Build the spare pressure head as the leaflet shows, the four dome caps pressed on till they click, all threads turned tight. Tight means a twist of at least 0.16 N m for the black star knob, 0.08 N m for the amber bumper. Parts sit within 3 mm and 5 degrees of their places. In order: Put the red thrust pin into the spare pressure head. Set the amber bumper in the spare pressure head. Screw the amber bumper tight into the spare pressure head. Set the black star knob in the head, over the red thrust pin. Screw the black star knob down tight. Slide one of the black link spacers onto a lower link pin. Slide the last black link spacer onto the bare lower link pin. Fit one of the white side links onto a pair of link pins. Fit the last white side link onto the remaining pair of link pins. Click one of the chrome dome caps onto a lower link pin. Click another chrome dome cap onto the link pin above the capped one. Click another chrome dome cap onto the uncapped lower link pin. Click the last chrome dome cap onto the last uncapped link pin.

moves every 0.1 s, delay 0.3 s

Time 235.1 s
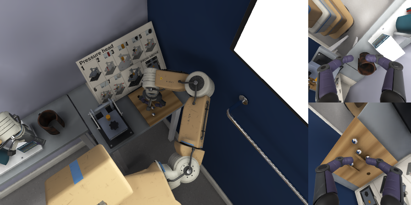C565 R498795388499600500404499527028t500478630i500522630e542701364 L374761331500600501402500520027t500522630i500478631e356682279

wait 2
R501506498e499510504
R501514497e499518506
R501520496e498519506
R501520497500500500500
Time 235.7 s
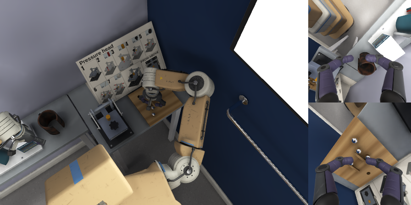C565 R498795388499600500404499527028t500478630i500522630e542701364 L374761331500600501402500520027t500522630i500478631e356682279

R500517498
R500512498
R500506498
hold
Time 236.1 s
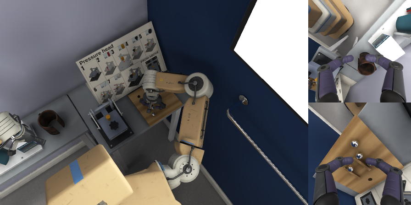C565 R498802388500600500404500527028t500478630i500522630e542708366 L374761331500600501402500520027t500522630i500478631e356682279

hold
hold
Rt500506500i500495500
hold
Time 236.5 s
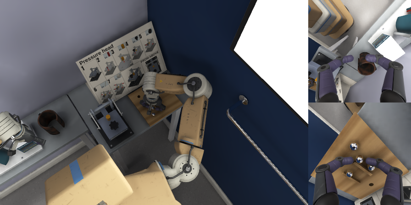C565 R498806387500600500404500527028t500478630i500522630e541710366 L374761331500600501402500520027t500522630i500478631e356682279

Ri500495500
Rt500502500i500495500
Rt500502500i500495500
Rt500502500i500495500
Rt500499500i500499500
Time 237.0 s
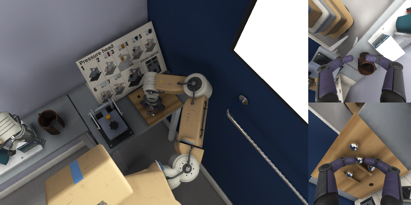C565 R498806387499600500404499527018t500483630i500517630e541710366 L374761331500600501402500520027t500522630i500478631e356682279

Rt500503497i500494496
R500494499t500502498i500496497
R500486499t500503499i500495498
R496482498t500504499
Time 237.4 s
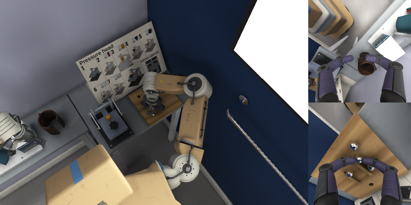C565 R498806387499600500404499527014t500484630i500514631e541710366 L374761331500600501402500520027t500522630i500478631e356682279

R489483497i500494498
R485492497t500505498i500493497
R485504497t500506497i500492496
R489512497i500491495
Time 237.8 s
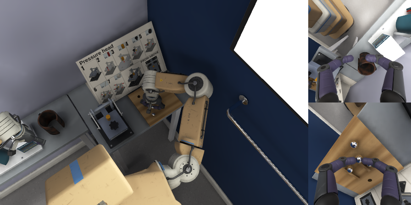C565 R497801387499600500404499527012t500484630i500513630e542708366 L374761331500600501402500520027t500522630i500478631e356682279

R495514498t500507497i500490495
R499511498t500507496i500489494
hold
Rt500508495i500487493
